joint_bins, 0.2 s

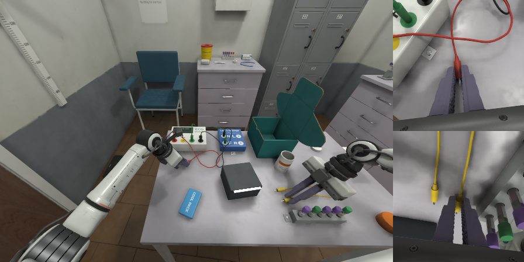R joints 80 99 -109 105 -66 59 86, 294 -423 27, 5 44 -89, -100 8 -2, 11. L joints 45 0 -44 69 -138 75 -24, 562 -81 19, 21 -45 -87, -91 -42 0, 12. Torso joints 379. Base. Camera 152 -23 557, 74 -20 -65, -26 -96 0

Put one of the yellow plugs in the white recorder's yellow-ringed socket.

148 137 137 153 104 138 153 0 110 142 129 168 111 137 162 0 126 128 128 128
